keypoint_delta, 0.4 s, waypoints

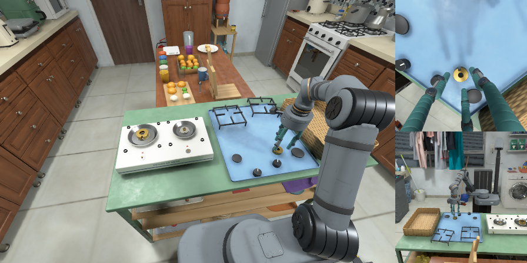R 390 610 488, 0 100 0, -11 0 99, 59. Base. Head -10 47. Camera 668, 0 73 68, 100 0 0

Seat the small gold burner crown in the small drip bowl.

R501531497500500502500499502 B500500500
